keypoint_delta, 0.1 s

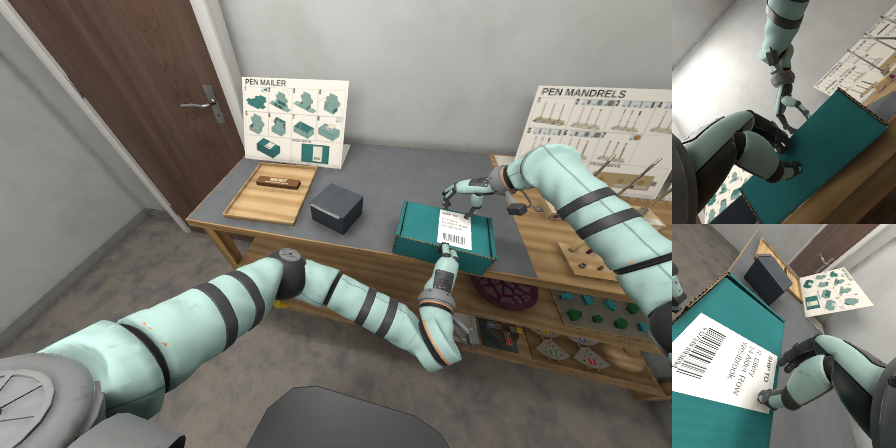R 303 421 421, 4 100 8, -75 -2 66, 41, tips 17 12 105, 18 66 106, 3 65 105. L 234 453 291, 28 58 77, -20 82 -54, 21, tips 12 -22 105, 18 -56 105, 3 -56 105. Base. Camera 1352, -3 74 67, 100 4 0

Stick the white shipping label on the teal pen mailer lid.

R501492504503500496496500502t498500500i500499499m500500500 L500514509500504498502496503i500500500m500500500 B500500500
